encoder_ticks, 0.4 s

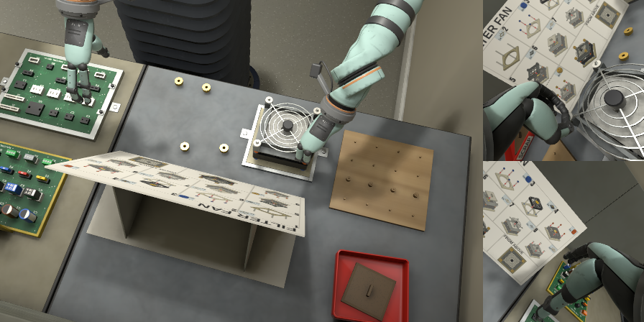R joints 122 25 -119 104 -126 59 -81, 462 16 244, 0 0 -100, 100 0 0, 81, tips 13 -10 103, 18 89 104, 3 90 105. L joints 14 74 -32 95 86 -42 6, 441 417 87, 0 0 -100, -93 37 0, 0, tips 14 -33 91, 16 -42 91, 6 -37 58. Torso joints 374. Base. Camera 841 386 933, -38 -10 -92, -25 97 0
3432,2335,696,3234,616,2719,1129,81,13,-10,103,18,89,104,3,90,105,2212,2886,1683,3131,3031,1567,2112,0,14,-33,91,16,-42,91,6,-37,58,374,0,0,2048

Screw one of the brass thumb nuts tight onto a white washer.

3432,2335,695,3234,616,2719,1130,81,13,-10,103,18,89,104,3,90,105,2219,2900,1688,3134,3052,1557,2109,0,14,-33,90,16,-42,90,6,-37,58,374,0,0,2048
